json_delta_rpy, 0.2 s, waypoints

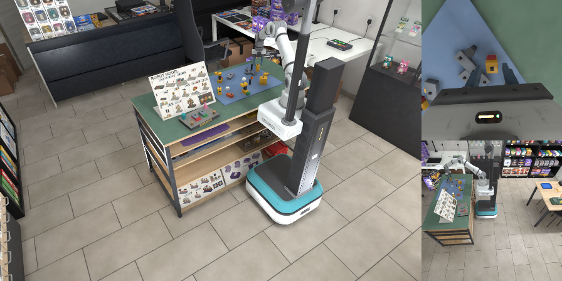R 698 -228 74, 0 0 -100, -53 -85 0, 47. Base. Camera -994 1189 1120, 66 -36 -65, -51 -86 -4

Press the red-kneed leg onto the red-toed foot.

{"arm": {"position": {"x": 0.2, "y": 0.0, "z": -26.3}, "rotation": {"roll": 0.0, "pitch": -0.1, "yaw": 0.0}}, "base": {"forward": 0.2, "left": 0.0, "turn_left": 0.0}}
